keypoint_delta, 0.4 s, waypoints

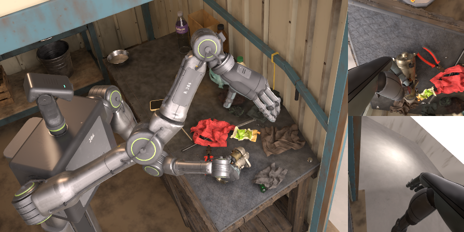R 111 881 913, 0 100 0, 94 0 -33, 114, tips 18 -13 147, 25 124 148, 5 125 149, -15 125 145, -33 123 122. L 59 1609 1318, 30 26 92, 2 -96 27, 0, tips 18 -45 148, 19 -66 149, 7 -52 88, -12 -48 78, -26 -47 71. Camera 1727, -9 70 71, 99 13 0

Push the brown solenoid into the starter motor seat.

R500500500500500501500500501 L503500505499499501499499501t500500500i499499500m500500500r500500500l500500500
